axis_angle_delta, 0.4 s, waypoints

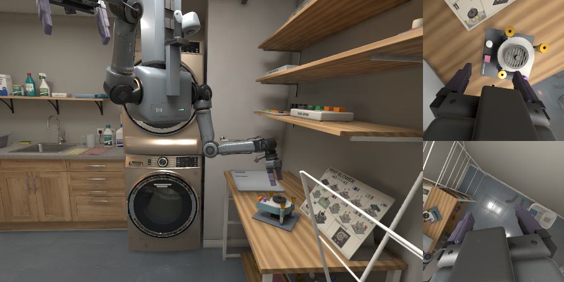R 508 -500 1645, 43 0 -90, 0 -100 0, 94. L 479 434 1075, 29 8 -95, 18 -98 -3, 94. Base. Camera 1054 -633 1515, -71 68 -19, 69 72 3

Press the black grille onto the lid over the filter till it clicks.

done
